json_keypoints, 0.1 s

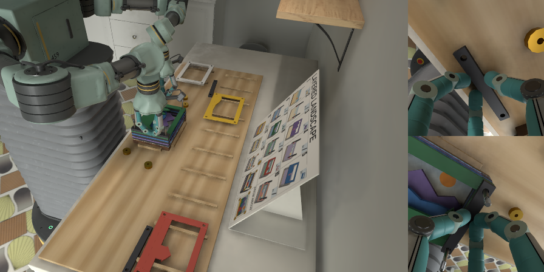R 445 -106 903, 0 0 -100, 0 -100 0, 3, tips 0 -16 146, 5 3 146, -5 3 146. L 360 180 846, 0 0 -100, 100 -2 0, 18, tips 0 20 147, 14 -8 147, -13 -8 147. Base. Camera 770 -735 1499, -19 73 -66, 96 28 3
{"right": {"points": [445.3, -106.1, 1023.2, 444.8, -95.2, 903.2, 444.7, -117.7, 903.3], "thumb": [0.0, -16.0, 146.1], "index": [4.7, 3.3, 146.3], "middle": [-5.1, 3.3, 146.0]}, "left": {"points": [359.6, 180.0, 965.9, 379.0, 179.2, 846.0, 340.6, 180.0, 845.9], "thumb": [0.0, 20.2, 146.9], "index": [13.5, -8.4, 146.7], "middle": [-13.1, -8.2, 147.4]}, "base": [0.0, 0.0, 0.000]}

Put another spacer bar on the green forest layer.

{"right": {"points": [445.5, -106.1, 1023.2, 444.8, -82.8, 903.1, 444.8, -130.2, 903.3], "thumb": [0.0, 8.9, 131.1], "index": [-25.3, -14.8, 118.3], "middle": [23.9, -13.7, 119.0]}, "left": {"points": [359.8, 180.1, 965.4, 370.1, 179.5, 845.4, 349.7, 179.9, 845.4], "thumb": [0.0, 20.3, 146.4], "index": [9.5, -5.4, 146.7], "middle": [-7.7, -4.5, 146.4]}}
